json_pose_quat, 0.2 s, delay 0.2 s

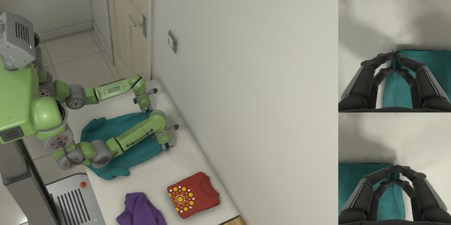R 582 -130 41, 21 0 -98, 0 -100 0, 0, tips 18 -7 147, 18 7 148, -18 8 148, -18 -8 148. L 581 120 41, 21 0 -98, 0 -100 0, 0, tips 18 5 147, 18 -10 147, -18 -9 148, -18 7 147. Base. Camera 91 -1032 1658, 29 53 -79, 90 -43 5
{"right": {"position": [0.582, -0.130, 0.041], "rotation": [0.000, 0.995, -0.002, 0.104], "gripper": 0.000, "thumb": [0.018, -0.007, 0.147], "index": [0.018, 0.007, 0.148], "middle": [-0.018, 0.008, 0.148], "ring": [-0.018, -0.008, 0.148]}, "left": {"position": [0.581, 0.120, 0.041], "rotation": [0.002, -0.995, 0.002, -0.104], "gripper": 0.000, "thumb": [0.018, 0.005, 0.147], "index": [0.018, -0.010, 0.147], "middle": [-0.018, -0.009, 0.148], "ring": [-0.018, 0.007, 0.147]}, "base": [0.000, 0.000, 0.000]}

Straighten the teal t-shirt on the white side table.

{"right": {"position": [0.598, -0.131, 0.025], "rotation": [-0.001, 0.999, -0.001, 0.034], "thumb": [0.018, 0.025, 0.127], "index": [0.018, -0.038, 0.114], "middle": [-0.018, -0.037, 0.114], "ring": [-0.018, 0.034, 0.116]}, "left": {"position": [0.598, 0.120, 0.025], "rotation": [0.000, -0.999, 0.001, -0.034], "thumb": [0.018, -0.025, 0.127], "index": [0.018, 0.034, 0.115], "middle": [-0.018, 0.035, 0.116], "ring": [-0.018, -0.034, 0.116]}}
